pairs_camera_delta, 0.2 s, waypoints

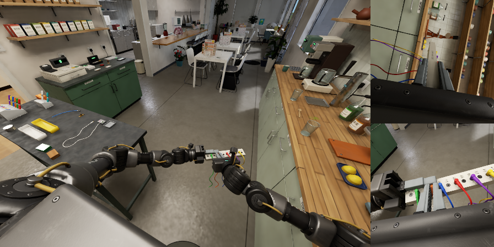R 175 166 675, -6 -20 98, 100 -4 5, 6. L 172 166 718, 100 -5 6, 0 -75 -66, 19. Head 24 41. Camera 726, 0 -75 -66

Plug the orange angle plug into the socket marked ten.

R: position x=+0 y=-1 z=-1 rotation rx=-0.1 ry=-0.4 rz=-0.1 grip=-6 | L: position x=-1 y=+0 z=-1 rotation rx=-0.1 ry=+0.4 rz=-0.3 grip=-19 | head pan=+0.4 tilt=-0.3
